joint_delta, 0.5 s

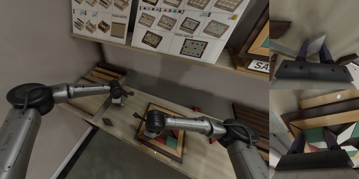R joints 69 30 -85 122 71 -94 21, 384 -68 53, 0 0 -100, 94 -34 0, 62. L joints 92 29 -113 89 93 -68 -29, 566 152 39, 0 0 -100, -100 -5 0, 37. Torso joints 353. Base. Head 5 51. Camera 236 7 617, 63 6 -78, 9 -100 0

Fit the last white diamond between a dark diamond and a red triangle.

R510521520519522486541494 L523504515518513474501491 B500500500
